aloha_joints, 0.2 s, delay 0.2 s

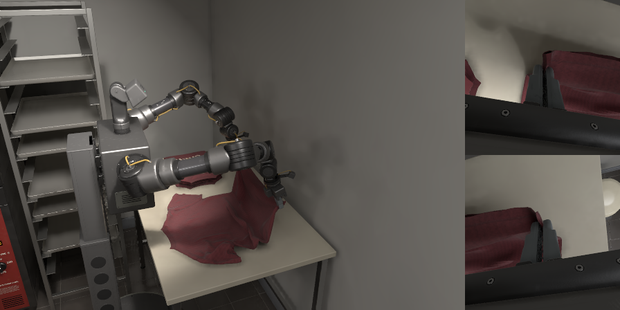R joints 111 27 -123 89 -57 3 -29, 653 -248 189, 32 1 -95, 4 -100 0, 4. L joints 111 19 -122 92 -60 1 -15, 636 181 190, 33 2 -95, 4 -100 0, 3. Torso joints 762. Base. Camera -16 -1478 1079, 31 85 -43, 94 -34 1
[1.939, 0.329, -2.124, 1.606, -1.043, 0.011, -0.264, 0.02, 1.936, 0.466, -2.152, 1.559, -0.997, 0.044, -0.513, 0.04, 0.762, 0.000, 0.000, 0.000]

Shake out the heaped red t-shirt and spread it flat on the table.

[1.817, 0.282, -2.164, 1.427, -0.950, -0.056, -0.366, 0.05, 1.806, 0.414, -2.172, 1.382, -0.884, -0.017, -0.603, 0.05, 0.762, 0.000, 0.000, 0.000]
